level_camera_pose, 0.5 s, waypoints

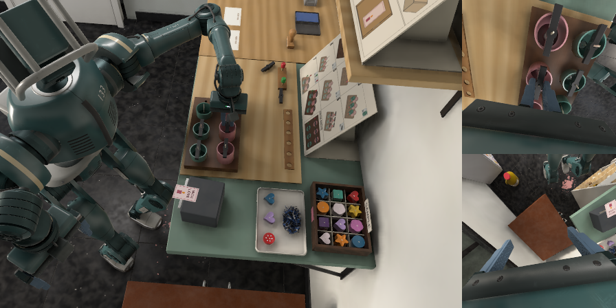R -299 715 208, 0 100 0, 48 0 88, 110. L 27 924 715, 0 100 1, -100 0 7, 16. Base. Camera 1031, 3 84 54, 100 -4 0
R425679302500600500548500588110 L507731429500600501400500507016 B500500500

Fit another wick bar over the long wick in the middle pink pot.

L507734429500600501400500507010 B500499500
